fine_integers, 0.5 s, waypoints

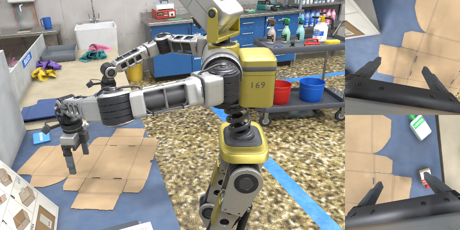R 566 -247 113, 16 0 -99, 32 -95 6, 110. L 534 181 126, 0 0 -100, 0 -100 0, 110. Base. Camera 89 1034 703, 12 -90 -42, -99 -11 -5
56614,-24661,11340,30601,5088,2534,11000,53440,18058,12640,31415,-6,-32,11000,0,0,0

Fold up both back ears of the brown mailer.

55224,-20863,12083,31418,7,-1,11000,53434,18054,12643,31414,-5,-32,11000,2,-2,0
